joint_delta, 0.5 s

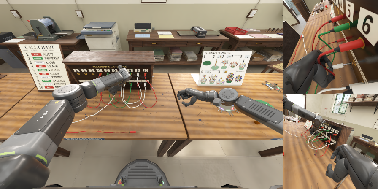R joints 51 73 -64 104 128 -32 -35, 451 -237 152, 1 53 -85, 77 54 34, 7, tips 17 31 107, 18 63 108, 6 43 74, -10 40 66, -22 39 60. L joints 77 14 -90 53 51 -96 150, 621 206 68, 31 -3 -95, 22 -97 11, 0, tips 16 -36 107, 19 -52 108, 7 -45 62, -10 -43 56, -22 -42 51. Torso joints 320. Base. Head 0 46. Camera 84 -2 611, 68 0 -73, 0 -100 0

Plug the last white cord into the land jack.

R500500500500500500500501t500500500i500500500m500500500r500500499l500500500 L503467503427498519470501t502493496i501506496m500500500r500500500l500500500
